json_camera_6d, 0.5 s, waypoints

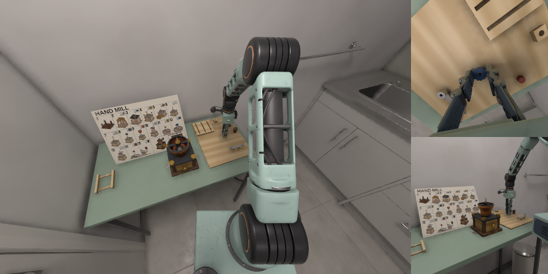R 120 -28 861, 0 63 78, -1 -78 63, 30. Base. Camera 690, 0 -64 -77
{"arm": {"position": [0.120, -0.028, 0.861], "rotation": [-1.000, 0.011, -0.005, -0.012, -0.775, 0.632], "gripper": 0.030}, "base": [0.000, 0.000, 0.000]}

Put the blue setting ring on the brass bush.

{"arm": {"position": [0.008, -0.049, 0.710], "rotation": [-1.000, 0.011, -0.005, -0.012, -0.773, 0.634], "gripper": 0.000}, "base": [0.000, 0.000, 0.000]}
